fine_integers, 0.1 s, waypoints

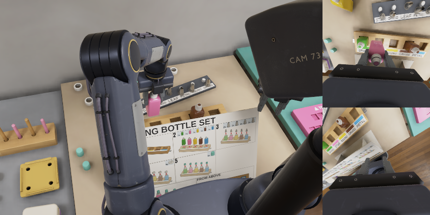R 271 -230 322, 0 0 -100, -49 -87 0, 38. L 489 41 182, 0 1 -100, 2 -100 -1, 41. Base. Camera -133 235 951, 59 -21 -78, -28 -96 5
27071,-22974,32236,-30378,7964,33,3788,48919,4084,18169,-31345,-267,8,4148,0,0,0

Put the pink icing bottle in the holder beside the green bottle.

27063,-22886,32254,-30377,7965,21,3788,48464,3241,16362,-31394,-178,1,3154,99,-30,6
